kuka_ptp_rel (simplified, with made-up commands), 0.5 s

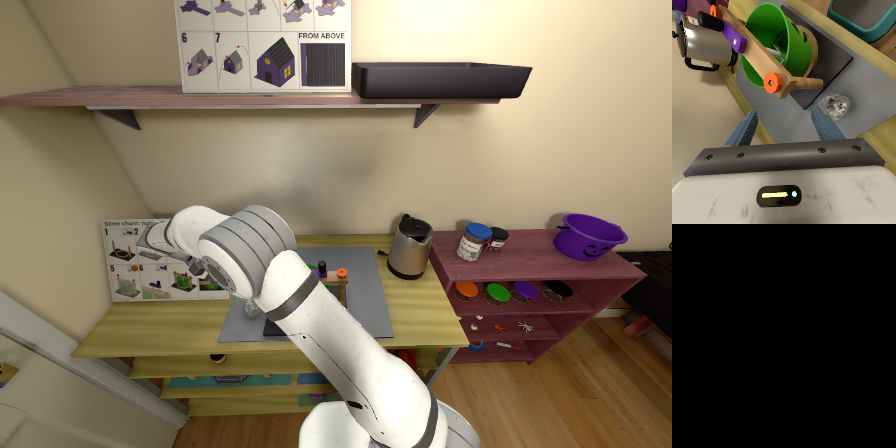R joints -56 43 75 -32 91 25, 467 396 216, 22 -63 -74, -55 55 -63, 77. Torso joints 544. Base. Camera 10 146 728, 79 -3 -61, -4 -100 0

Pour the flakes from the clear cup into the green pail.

PTP_REL {A1 -7.49, A2 12.35, A3 -6.71, A4 -12.01, A5 7.32, A6 -31.88}
